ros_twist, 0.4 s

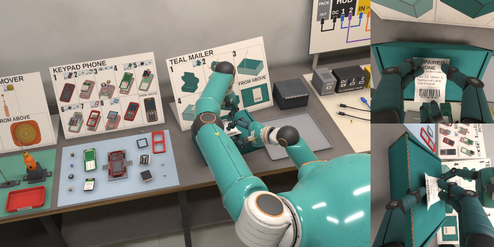R 527 49 110, 79 41 -46, 52 -5 85, 22, tips 0 -20 146, 12 19 147, -12 19 147. L 618 45 96, 3 1 -100, -5 -100 -1, 34, tips 0 26 145, 12 -24 146, -12 -24 146. Base. Camera -320 522 1096, 68 -23 -69, -38 -92 -6

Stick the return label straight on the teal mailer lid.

right_twist: {linear: {x: -0.034, y: 0.002, z: 0.007}, angular: {x: 0.00, y: 0.10, z: 0.01}}
right_gripper: {position: 0.022}
right_thumb: {thumb_x: 0.000, thumb_y: 0.000, thumb_z: 0.000}
right_index: {index_x: 0.000, index_y: 0.000, index_z: 0.000}
right_middle: {middle_x: 0.000, middle_y: 0.000, middle_z: 0.000}
left_twist: {linear: {x: -0.001, y: -0.001, z: -0.001}, angular: {x: 0.00, y: 0.00, z: 0.00}}
left_gripper: {position: 0.021}
left_thumb: {thumb_x: 0.000, thumb_y: -0.032, thumb_z: -0.008}
left_index: {index_x: 0.000, index_y: 0.022, index_z: -0.004}
left_middle: {middle_x: 0.000, middle_y: 0.025, middle_z: -0.007}
cmd_vel: {linear: {x: 0.000, y: 0.000}, angular: {z: 0.000}}
